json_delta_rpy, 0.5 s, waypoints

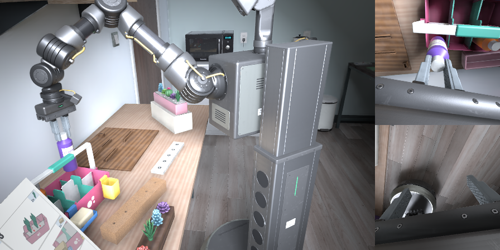R 505 -416 35, 0 0 -100, 0 -100 0, 110. L 198 703 227, 1 0 -100, -58 82 0, 25. Camera -721 677 604, 83 -39 -40, -44 -90 -4

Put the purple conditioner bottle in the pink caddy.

{"right": {"position": {"x": -0.1, "y": -0.5, "z": -0.3}}, "left": {"position": {"x": -9.2, "y": -10.2, "z": -59.5}, "rotation": {"roll": -0.2, "pitch": 0.1, "yaw": -0.3}, "grip": 0.19}}
